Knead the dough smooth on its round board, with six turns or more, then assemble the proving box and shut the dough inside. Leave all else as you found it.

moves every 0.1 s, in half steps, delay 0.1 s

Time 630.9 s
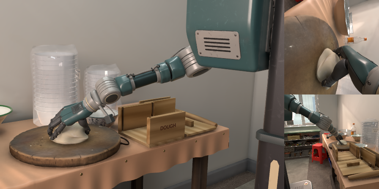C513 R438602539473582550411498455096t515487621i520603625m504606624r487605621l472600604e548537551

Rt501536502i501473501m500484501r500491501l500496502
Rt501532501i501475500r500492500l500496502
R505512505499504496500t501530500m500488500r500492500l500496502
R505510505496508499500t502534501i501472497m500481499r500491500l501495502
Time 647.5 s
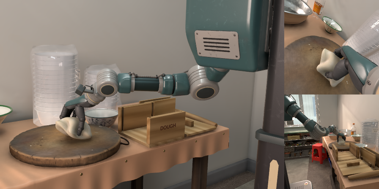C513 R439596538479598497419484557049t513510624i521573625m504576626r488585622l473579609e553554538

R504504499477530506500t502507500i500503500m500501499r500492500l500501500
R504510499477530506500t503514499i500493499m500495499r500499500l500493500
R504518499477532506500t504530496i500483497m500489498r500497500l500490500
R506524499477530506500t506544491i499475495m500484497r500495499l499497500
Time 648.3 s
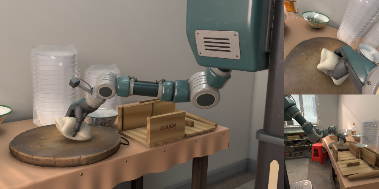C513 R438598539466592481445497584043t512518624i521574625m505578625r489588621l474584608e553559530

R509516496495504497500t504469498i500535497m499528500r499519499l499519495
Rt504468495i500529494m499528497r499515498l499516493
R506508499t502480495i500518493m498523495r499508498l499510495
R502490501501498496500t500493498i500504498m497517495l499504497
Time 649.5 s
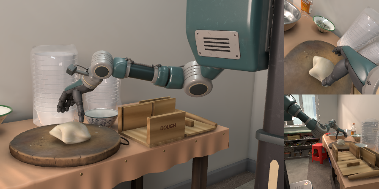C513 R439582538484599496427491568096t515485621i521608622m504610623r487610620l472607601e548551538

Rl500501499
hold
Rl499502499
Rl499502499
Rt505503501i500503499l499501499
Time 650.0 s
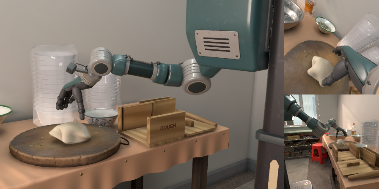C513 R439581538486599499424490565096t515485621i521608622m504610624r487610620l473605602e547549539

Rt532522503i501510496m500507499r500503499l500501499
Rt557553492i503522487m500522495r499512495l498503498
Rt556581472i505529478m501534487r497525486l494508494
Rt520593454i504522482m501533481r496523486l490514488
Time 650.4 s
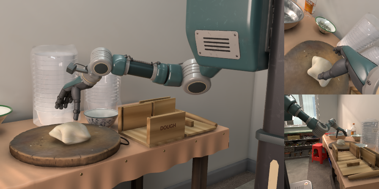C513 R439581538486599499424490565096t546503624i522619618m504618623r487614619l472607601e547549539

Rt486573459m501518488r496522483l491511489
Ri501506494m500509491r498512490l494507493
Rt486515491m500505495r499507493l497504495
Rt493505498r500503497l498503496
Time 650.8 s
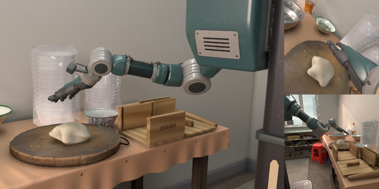C513 R439581538486599499424490565032t563599577i526641600m505649606r483642600l462620589e547549539

R499508496502498501500t496502500
R498524492508494506500r500501499
R498542490513488511500t499501499
R498554490516484515500
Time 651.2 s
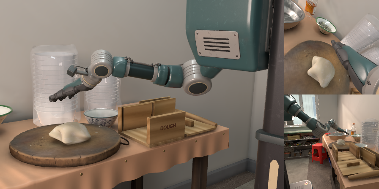C513 R439583538484599501423487563030t556603575i526643597m505653602r483645597l460623585e548550539

R496558493518482516500t501500499
R496562493518482516500
R494560493519482518500
R494560493519482518500t499500500
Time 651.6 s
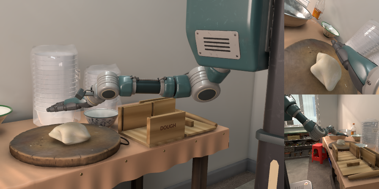C513 R437595537472595510419470550030t556604574i526643597m505653602r483645597l460623585e554556536

R494556493516484517500
R494550493513486513500
R495540495508490508500
R498532499
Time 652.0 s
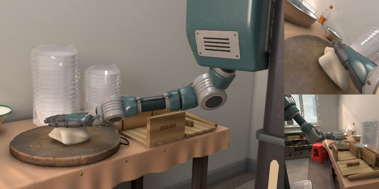C513 R435608536458589517418454534030t555604574i526643597m505653602r483645597l460623585e558561529

R499530502
R499532504502502500500
R499536504
R501542506
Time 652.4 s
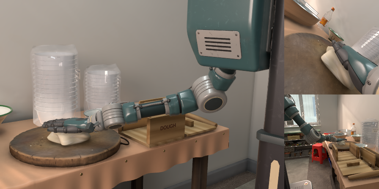C513 R433611536456588518418453533030t555604574i526643597m505653602r483645597l460623585e556562527

R501546506t500500501
R502550508
R502550510i500500499
R502548510t499500502r499499501
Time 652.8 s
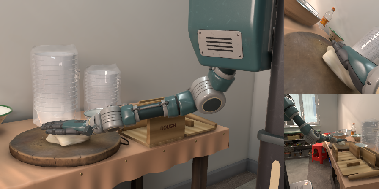C513 R432612536456588518418452532030t557604574i527644597m505653602r483646597l460623585e554562525

R500548510
R501548512t500499502
R501546514t497500502r500499501
R499546515r501499501l501500501
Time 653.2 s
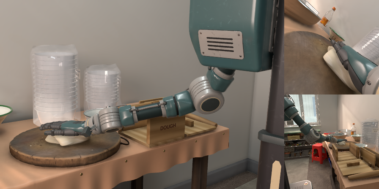C513 R431613536456588519418452532031t559603574i526644596m505653602r481645597l460623585e552562525

R499546515t495501501i501500501
R499546515r501499501
Rm499500501
R503546512t497501501i500499501
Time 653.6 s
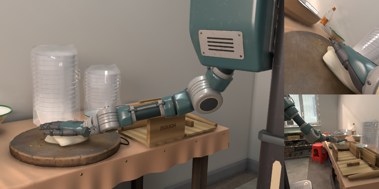C513 R430613537456588519418452532031t556604575i527644596m505653602r482644598l460624585e551562524

Rt498501501l500499501
Ri500499501m500500499
Ri500499500m500501498
R497500505497500497500m501500499r501501500
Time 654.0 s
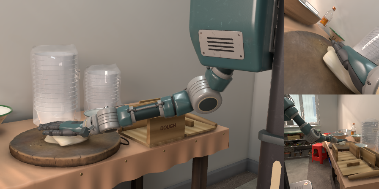C513 R429613537456588519418452532030t556604575i527643597m504654602r482644598l460623585e551562524

R500494508496500493500m501499501
R499476515497498488500
R503438512498494482500i500501500r500500499
R505418505499490478500t498501500r499502498e490434580
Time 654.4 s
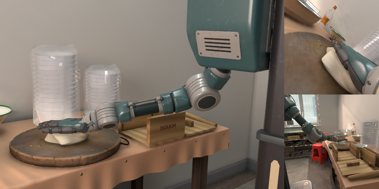C513 R430610538460590518416456531030t555604575i527642597m504653602r483645598l460623586e551559529

R512422499502486473500t501500499
R516436498503482470500r499501498
R516444498503482469500r500502498
R516448498503484469500t501500500
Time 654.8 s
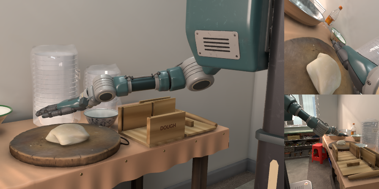C513 R433595539476596517406473522029t554604575i527643597m505653602r482645598l460623586e549545544

R516450498503484469500r500501498
R516454498504484472500r500502498
R512462497503486477500t501500500
R507476496501492485500r500501498
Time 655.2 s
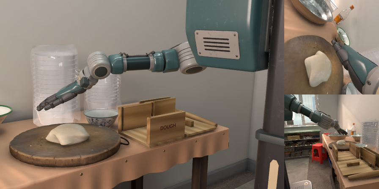C513 R437585539496598519401494509030t556604574i527643597m505653602r483644599l460623586e544533551

R503488497501498494500r500502498
Rt498501500
R500500498500500500500t499500500
hold
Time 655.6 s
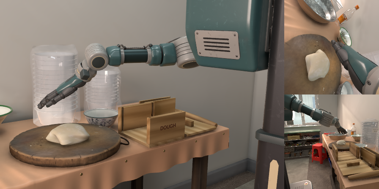C513 R438582539502598519400501506030t556604574i527643597m505653602r483645598l460623586e542530552

Rt501500500
Rt504498501i499498502r499502498
Rt519481511i498491510m500494506r500500499
Rt521452530i496482517m500479516r501493508l502497503
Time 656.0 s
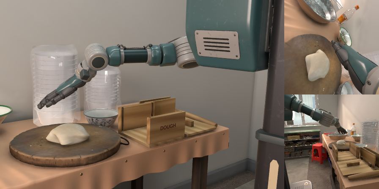C513 R438582539502598519400501505030t557603574i527643598m505653602r483646597l460623586e542530552

Rt500424544i495473521m499469520r504477519l505492509
Rt457409540i496473517m499462516r505467522l509485514
Rt444427523i498479511m500473509l510484514
Rt457456505i499489505m500484503r502482507l507490508
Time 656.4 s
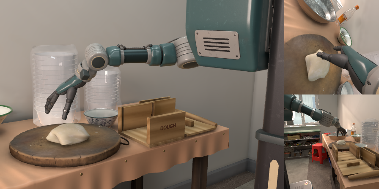C513 R438582539502598519400501505082t551518624i522613621m504616624r487619617l467612596e542530552

Rt479480497l503495503
Rr500495502l501499501
Rt493497499
R510498508500502500500t495509501i500495501m500494500r500493500l501496502
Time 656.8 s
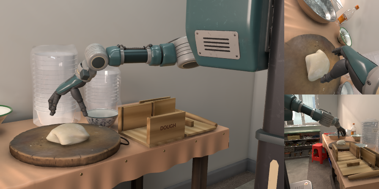C513 R438582539502598519400501505096t520489623i521606624m504607625r488608621l471604602e542530552

R527496528498508500500t497515501i500489501m500489500r500488500l501492504e527494518
R545494553497514503500t499515501i500488501m500488500r500489500l501492504e548492528
R560490572497518503500t500511500i500488500m500488500r500488500e563494532
R570490580497520503500t500512500i500488500m500488500r500488500l500494503e571494532
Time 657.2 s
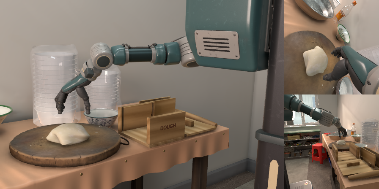C513 R444581546502598518401501511080t515501625i521596625m504597625r488597622l472598606e548529556

R571490582497522503500t500513500i500488500m500488500r500488500l500492503e572492528
R570488580494522501500t500513500i500488500m500488500r500488500l500492502e570488525
R570490580494520501500t500511500i500488500m500488500r500488500l500489501e567486521
R570490580497520503500t500509500i500488500m500488500r500488500l500488500
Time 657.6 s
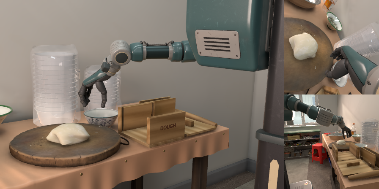C513 R461579566503599513404499529048t515517625i521579625m504580625r488580622l472588609e568526564

R571490582497522503500t500508500i500488500m500488500r500488500l500488500
R570488580496522501500t500509500i500490500m500489500r500489500l500488500
R570490580496520501500t501508498i500495499m500498499r500494500l500490500
R570490580497520503500t500500499i500498500m500499500r500498500l500499500
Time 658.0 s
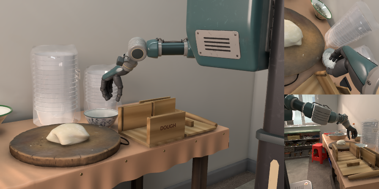C513 R474577583503600509409499542027t515526625i521567626m504568625r488568622l472574609e579524566

R571488582497522503500t500500499i500499500m500499500r500499500l500497500e549478507
R571488582497522503500t501513496i500492498m500494499l500496500e545476506
R569488582495520503500t500499501i500498500m500499500l500497500e540480503
R570490580494520501500t500500501i500499500m500499500l500497500e535484500
